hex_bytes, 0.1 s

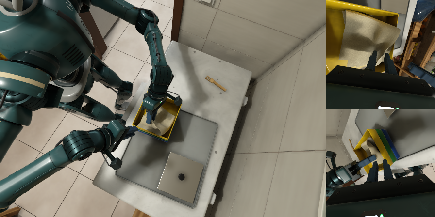R -104 581 91, 51 81 30, -55 57 -61, 15. L -41 638 152, -20 82 -54, -49 -56 -67, 22. Base. Camera 779, 2 95 30, 100 -2 0

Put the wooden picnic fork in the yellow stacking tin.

8357B684D7C281A805A2D7F37F371E800800800CCB800800800
